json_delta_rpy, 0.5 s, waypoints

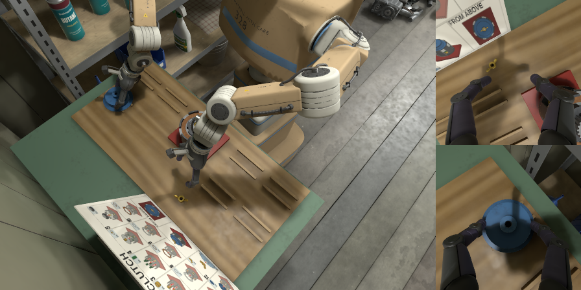R 553 -220 46, 43 -30 -85, -56 -83 0, 76, tips 0 -47 146, 0 45 147. L 560 196 113, 34 -12 -93, -34 -94 -1, 71, tips 0 48 146, 0 -39 147. Base. Camera 711 500 970, -30 -32 -90, -76 65 2

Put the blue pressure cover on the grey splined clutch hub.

{"right": {"position": {"x": -22.3, "y": 55.6, "z": 61.3}, "rotation": {"roll": -0.1, "pitch": -0.5, "yaw": 15.1}, "grip": 0.48, "thumb": {"thumb_x": 0.0, "thumb_y": 25.8, "thumb_z": -4.1}, "index": {"index_x": 0.0, "index_y": -34.8, "index_z": -7.0}}, "left": {"position": {"x": 46.8, "y": 35.2, "z": -41.8}, "rotation": {"roll": -0.8, "pitch": -2.5, "yaw": -10.3}, "grip": 0.32, "thumb": {"thumb_x": 0.0, "thumb_y": -18.9, "thumb_z": 0.0}, "index": {"index_x": 0.0, "index_y": 13.5, "index_z": 0.1}}, "base": {"forward": 0.0, "left": 0.1, "turn_left": 0.0}}
